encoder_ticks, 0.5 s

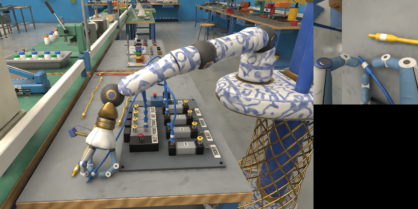R joints -35 88 -38 31 70 49 119, 707 397 807, 26 46 -85, -42 -74 -53, 30, tips 0 -23 132, 19 11 132, -20 11 132. Torso joints 569. Base. Camera 537 926 1309, -4 -89 -45, -100 5 -1
1649,3045,1620,2397,2849,2602,3407,30,0,-23,132,19,11,132,-20,11,132,569,0,0,2048

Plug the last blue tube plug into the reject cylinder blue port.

1653,3051,1619,2384,2847,2607,3409,18,0,-17,132,14,8,132,-15,8,132,569,0,0,2048
